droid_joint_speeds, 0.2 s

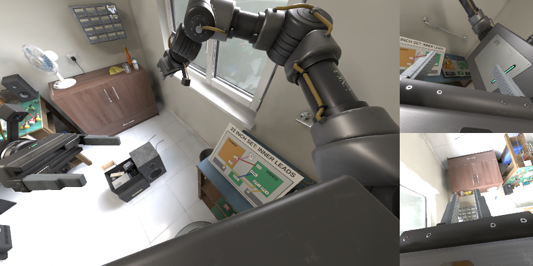R joints 107 19 -91 87 -62 -14 -50, 694 -51 539, 63 32 -71, -46 89 -1, 29. L joints 40 52 -16 140 -43 38 -66, 309 131 585, -26 -96 -7, -90 21 38, 110. Torso joints 906. Base. Head -17 50. Camera 123 -20 817, 61 -19 -77, -30 -96 0

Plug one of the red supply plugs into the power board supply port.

[-0.08, 0.43, -0.01, 0.30, 0.04, -0.02, -0.18, 0.74, -0.03, 0.03, 0.03, 0.03, 0.03, 0.01, 0.01, 0.00, 0.000, 0.000, 0.000, 0.00, 0.00, 0.00]
